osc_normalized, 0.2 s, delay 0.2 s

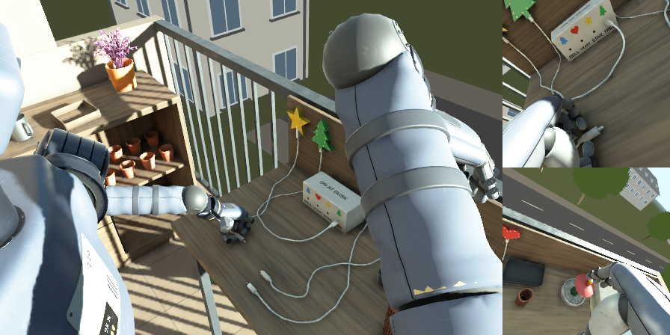R 538 0 1300, 0 0 -100, 100 0 0, 96, tips 15 -12 123, 21 106 124, 4 106 125, -13 107 122, -28 104 102. L 342 469 782, 2 -5 -100, -89 -46 1, 9, tips 18 -30 106, 18 -64 107, 7 -43 74, -10 -40 66, -22 -39 60. Base. Camera 275 -327 1638, 12 79 -61, 98 -21 -7

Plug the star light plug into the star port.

[0.000, 0.000, 0.000, 0.000, 0.000, 0.000, -1.00, 0.000, 0.000, 0.000, 0.000, 0.000, 0.000, 0.000, 0.000, 0.000, 0.000, 0.000, 0.000, 0.000, 0.000, 0.000, -0.001, 0.001, -0.015, 0.000, 0.000, 0.000, 0.84, 0.000, -0.013, -0.001, -0.001, 0.009, 0.003, 0.000, 0.000, 0.000, 0.000, 0.000, 0.000, 0.000, 0.000, 0.000, 0.000, 0.000, 0.000]
